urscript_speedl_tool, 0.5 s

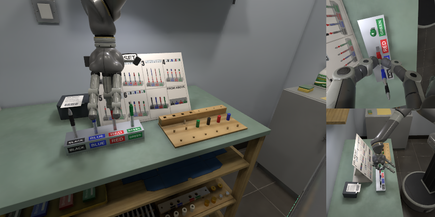R -165 242 498, 1 100 -9, 13 -9 -99, 4, tips 0 -17 176, 30 125 157, 0 11 177, -30 125 157. Camera 389, 1 46 89, 100 -3 0

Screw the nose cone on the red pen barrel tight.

speedl(in_tool([-0.003, 0.002, 0.001, 0.01, -0.12, 1.23]), a=5)
rq_move(255)
set_thumb([0.000, 0.000, 0.000])
set_index([0.000, 0.000, 0.000])
set_middle([0.000, 0.000, 0.000])
set_ring([0.000, 0.000, 0.000])
